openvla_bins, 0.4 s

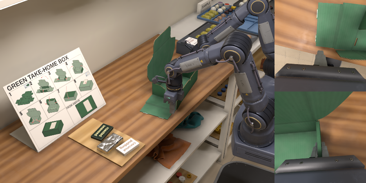R 238 -108 2000, -44 59 68, 45 -50 73, 9. L 159 87 1686, 0 83 56, 45 -50 74, 0. Base. Camera 1065, -1 -83 -56

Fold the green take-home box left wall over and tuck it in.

129 129 128 128 128 128 0 163 94 164 128 126 128 8 128 128 128
